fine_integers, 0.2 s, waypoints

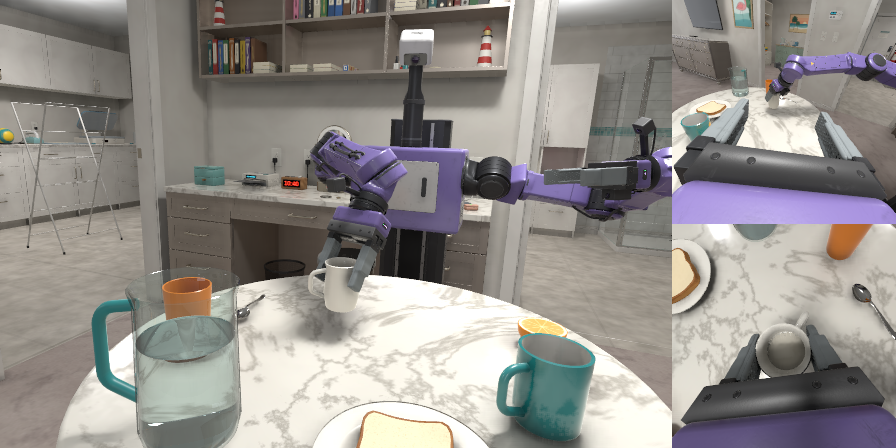R 717 24 97, 55 -17 -82, -29 -96 0, 61. L 481 377 271, 46 -88 -7, -89 -45 -9, 94. Camera 1338 255 329, -91 -35 -21, -36 93 3
71697,2399,9697,28836,-4199,9095,6091,48071,37743,27070,15907,-10671,15681,9400

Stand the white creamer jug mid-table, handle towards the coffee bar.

71651,2348,10034,28823,-4220,9123,5106,48037,37710,27102,15909,-10676,15683,9400
